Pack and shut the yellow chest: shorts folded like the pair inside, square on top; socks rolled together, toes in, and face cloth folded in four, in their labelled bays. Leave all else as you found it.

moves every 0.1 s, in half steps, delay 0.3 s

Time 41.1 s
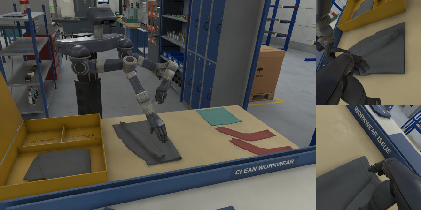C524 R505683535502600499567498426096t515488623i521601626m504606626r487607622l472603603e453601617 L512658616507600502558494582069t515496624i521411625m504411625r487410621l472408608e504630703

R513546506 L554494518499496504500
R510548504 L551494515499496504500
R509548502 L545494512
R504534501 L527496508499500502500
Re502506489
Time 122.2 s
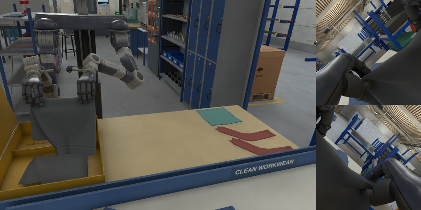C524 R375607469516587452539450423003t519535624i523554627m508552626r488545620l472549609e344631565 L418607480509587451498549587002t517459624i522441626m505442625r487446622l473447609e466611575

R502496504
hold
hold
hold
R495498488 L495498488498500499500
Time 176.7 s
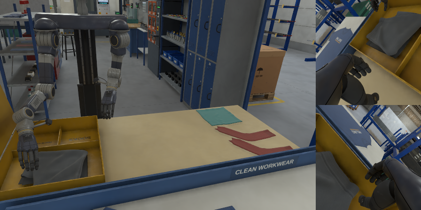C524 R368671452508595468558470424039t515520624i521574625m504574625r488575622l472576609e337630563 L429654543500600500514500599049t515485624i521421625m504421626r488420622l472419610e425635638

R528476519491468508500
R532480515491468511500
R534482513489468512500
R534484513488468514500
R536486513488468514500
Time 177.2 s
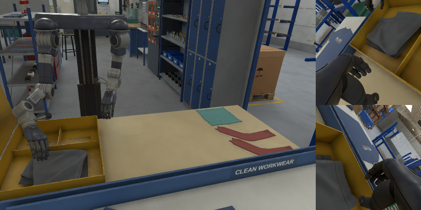C524 R376663457510592463580470448040t515520624i521574625m504574625r488575622l472576609e336630563 L429654543500600500514500599049t515485624i521421625m504421626r488420622l472419610e425635638

R538486512490468515500
R536488510490468515500
R536490510489468512500
R535490509489470512500
R534490506489470512500
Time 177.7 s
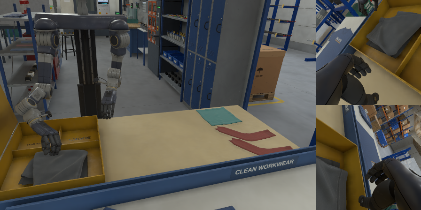C524 R386660459510589456595479478040t515520624i521574625m504574625r488575622l472576609e336628558 L429654543500600500514500599049t515485624i521421625m504421626r488420622l472419610e425635638

R534492506489472512500
R534494503489474512500
R533496502492474512500
R531496501494476510500
R530496499492478509500
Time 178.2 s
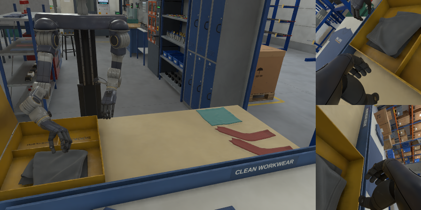C524 R395658460513586450599490507040t515520624i521574625m504574625r488575622l472576609e337624552 L429654543500600500514500599049t515485624i521421625m504421626r488420622l472419610e424635638

R528496498492480509500
R523498498493484508500
R513498501496490505500
R504498501
hold
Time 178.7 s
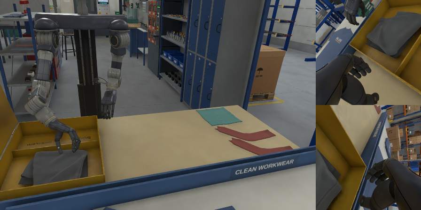C524 R403657459515584448596500527040t515520624i521574625m504574625r488575622l472576609e340619545 L429654543500600500514500599049t515485624i521421625m504421626r488420622l472419610e424635638

hold
hold
R500508503e503508500 L500508503e507512495
R500524503e503524500 L500524503e507526495
R500538503e501536498 L500538503e503538497
R499548502e500542500 L499548502e497542500
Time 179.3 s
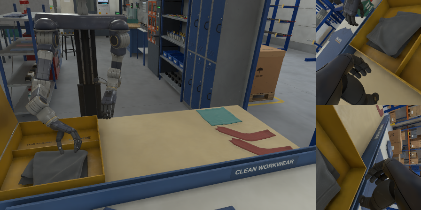C524 R404657459515584447596501529040t515520624i521574625m504574625r488575622l472576609e341619545 L429654543500600500514500599049t515485624i521421625m504421626r488420622l472419610e425635638

R499550502e502542501 L499552502e497542500
R500544503e501542498 L500546503e501542498
R500540503e501540498 L500540503e503542497
R500538503e501540498 L500538503e504542495
R500530503e500538497 L500530503e509544492
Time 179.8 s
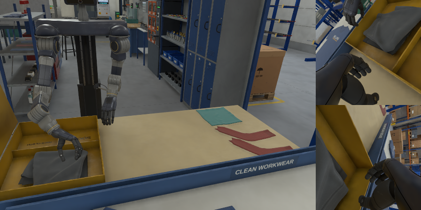C524 R404670459515584448596501529040t515520624i521574625m504574625r488575622l472576609e341631545 L429667543500600500514500599049t515485624i521421625m504421626r488420622l472419610e424646639

Re500526497 L500514503e511532491
R499500502
hold
hold
hold
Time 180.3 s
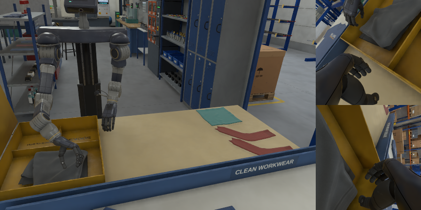C524 R404677459515584447596501529040t515520624i521574625m504574625r488575622l472576609e341639545 L429674543500600500514500599049t515485624i521421625m504421626r488420622l472419610e425655638

R505512497
R509526492
R512536489
R513538488501500498500
R512534489
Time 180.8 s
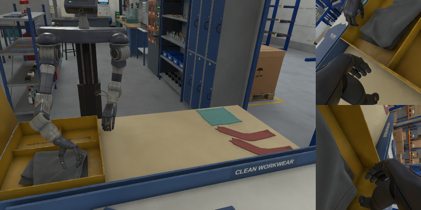C524 R405679458515584448596501529040t515520624i521574625m504574625r488575622l472576609e342638544 L429674543500600500514500599049t515485624i521421625m504421626r488420622l472419610e425655638

R509528492
R505516497
hold
hold
hold
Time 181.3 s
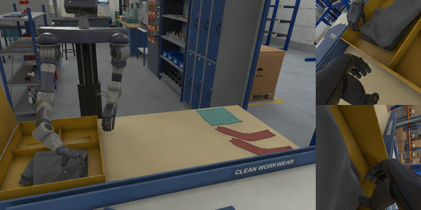C524 R408689455516584448596500529040t515520624i521574625m504574625r488575622l472576609e346634541 L429674543500600500514500599049t515485624i521421625m504421626r488420622l472419610e424655638

R500506503
R500514503
R500518503
R500516503
R500510503
R499502504497500500500
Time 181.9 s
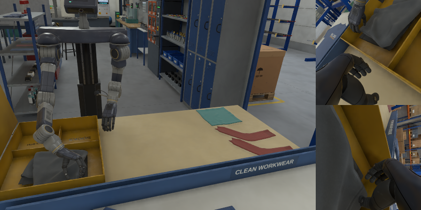C524 R408691455516584448596500529040t515520624i521574625m504574625r488575622l472576609e347634540 L429674543500600500514500599049t515485624i521421625m504421626r488420622l472419610e424655638

hold
R497500503500500500500
hold
hold
hold
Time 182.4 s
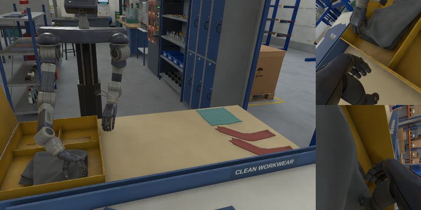C524 R408693455516584447596500529040t515520624i521574625m504574625r488575622l472576609e347634541 L429674543500600500514500599049t515485624i521421625m504421626r488420622l472419610e424655638

R500500503
R500502503
R500504503
R500504503
R500504503
R500504503
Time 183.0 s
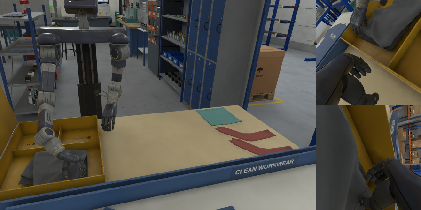C524 R408694455516584448596500529040t515520624i521574625m504574625r488575622l472576609e348634541 L429674543500600500514500599049t515485624i521421625m504421626r488420622l472419610e424655638

R500506503
R500506503
R499506502t501499500
hold
hold
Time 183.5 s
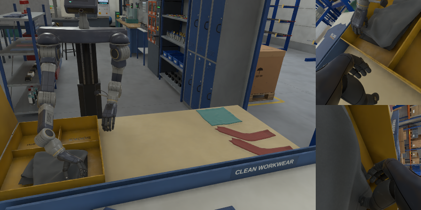C524 R408695455516584447596500529040t514520624i521574625m504574625r488575622l472576609e348633540 L429674543500600500514500599049t515485624i521421625m504421626r488420622l472419610e424655638

Rt502499500 L500500500
hold
Ri501500501
hold
R499506504
hold
Rt502500501i501501500
Rt501502501i500499500m500498500r500498500l500498500
R497506503t501505500i500495499r500492500l500493500
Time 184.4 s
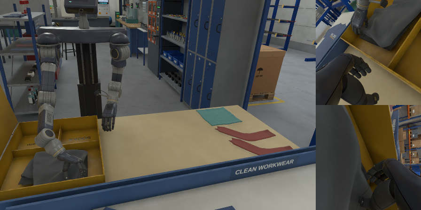C524 R408695455516583447596500529040t515519624i521574626m504574625r488575622l472576609e348633540 L429674543500600500514500599049t515485624i521421625m504421626r488420622l472419610e425655638

R495506503t501512498i500491498m500496499r500492500l500492500
R493506502t502522494i500486497m500494498r500494500
R494506500t504529491i500485496m500492498r500496500l500497500
Rt505528490i499485496m500491498r500496500l500497500
R495504503t503517494m500493499r500496500l500496500
R493504502t502509497i500491498m500495499r500495500l500495500
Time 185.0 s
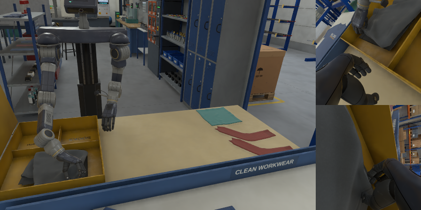C524 R407696454516584447596500529010t515538620i521560623m504567624r488566622l472568609e348633540 L429674543500600500514500599049t515485624i521421625m504421626r488420622l472419610e425655638

R493504502t502506498i500491498m500496500r500495500l500495500
R493504502t501504499i500492498l500496500
R492506501t501503500r500497499l500496500
R490506499i500492499m500497500r500497499
R489506501t501506498i500491498m500496499
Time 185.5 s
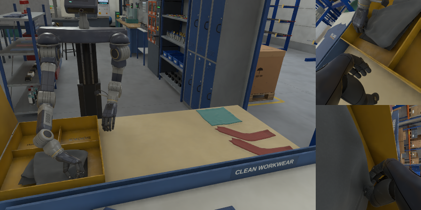C524 R407696454516583447596499529003t516543620i520560624m504562624r488559622l472561609e348633540 L429674543500600500514500599049t515485624i521421625m504421626r488420622l472419610e425655638

R489506501t503518491i500483494m501492497r500498500l500498500
R489508501t504526486i499479491m501490496r500498500
R489508501t504526486
Rt505526486i501478491m500490496r500498500l500499500
R494504500l500499500
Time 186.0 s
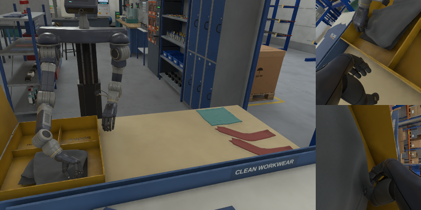C524 R405696454516583447596499529002t515543621i519559625m504560624r488556621l472557609e347633540 L429674543500600500514500599049t515485624i521421625m504421626r488420622l472419610e425655638

Rt506527485i504477491l500498500
Ri503476490m501489496r500499500
R495508503r500499500
R495508503i502475490r500498500l500499500
Rt505528485
Rt505528484m500489495
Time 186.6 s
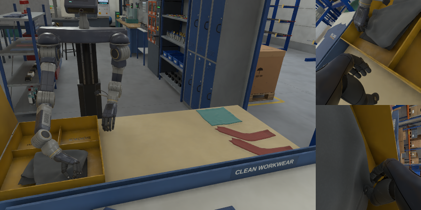C524 R405696454517583447596499529001t515543621i518559626m505559625r487553621l472555609e347633539 L429674543500600500514500599049t515485624i521421625m504421626r488420622l472419610e425655638

Rt505529484i502475489m500488495r500499500l501499500
hold
Rr500499500l500499500
Rt504530483i498474489r500499500l500499500
Rl500499500
R499496502500500500500m501489495r500499500
R499492504502500501500m501488495l500499500
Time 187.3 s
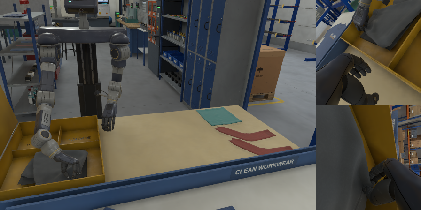C524 R405695453517583447596499529000t517543621i522559626m504557625r487551622l472553609e347633539 L429674543500600500514500599049t515485624i521421625m504421626r488420622l472419610e425655638

R499488507502500504500i498474488r500499500
R502482510t503526487i498477490m500490496l500499500
R505482510500500503500t501520492i498481493m500492497
R508488509500500506500t499512496i496486495m500494498r500499500
R512494511498500509500t500513495i496485495l500499500
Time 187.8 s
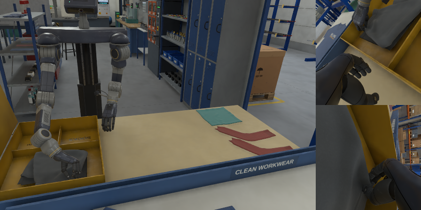C524 R405694454515584448596500529000t517543622i522558626m504556625r487550622l472552609e346634541 L429674543500600500514500599049t515485624i521421625m504421626r488420622l472419610e425655638

R516498512496500510500t501514495m501493497r500499500
R518500513496500510500r500499500l500499500
R518500516496500510500
R520500517498500509500r500499500l500499500
R521498516498500509500i498485494
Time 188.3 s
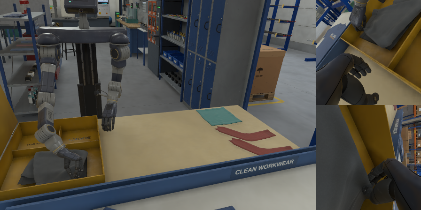C524 R408692456509584447595507529000t516541623i522557627m504556626r487549622l472551609e347635542 L429674543500600500514500599049t515485624i521421625m504421626r488420622l472419610e425655638

R521498513496500507500
R519500514498500506500
R515500513498498506500
hold
R500498503500500500500
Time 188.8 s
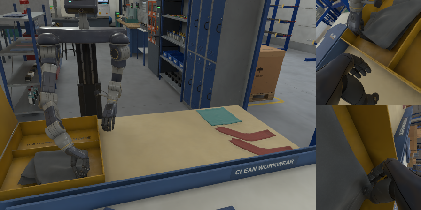C524 R413692460502583445595516528000t516541623i522557627m505556626r487548622l472550609e349636543 L429674543500600500514500599049t515485624i521421625m504421626r488420622l472419610e425655638

hold
hold
Rt501514494i499486495m500495497r500501500l500501500
Rt500504498i499495498m500501499r499508501l499507501
Rt499490501i499507499m499510500r500513501l498516501
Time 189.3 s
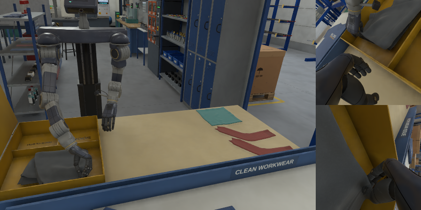C524 R414692461501583444594518529000t516541623i522557627m505555626r487548622l472550609e349636543 L429674543500600500514500599049t515485624i521421625m504421626r488420622l472419610e425655638

Rt499484501i499513499m500513500r500516500l500519500
Rt499483501i500513499m500511500r501511499l501512499
Rt500491500i500507499m500505500r500509499l501507499
Ri500502500
hold
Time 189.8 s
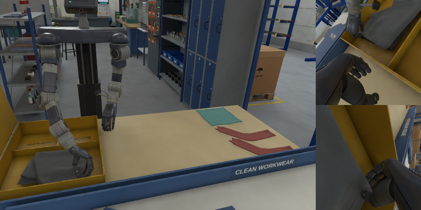C524 R414692461501583444594518529026t515527624i521568626m504568625r487564622l472569610e349636543 L429674543500600500514500599049t515485624i521421625m504421626r488420622l472419610e425655638

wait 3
Rt500501500
hold
hold
R510492506
R521484510
R518474510500500497500
R509470508501500493500
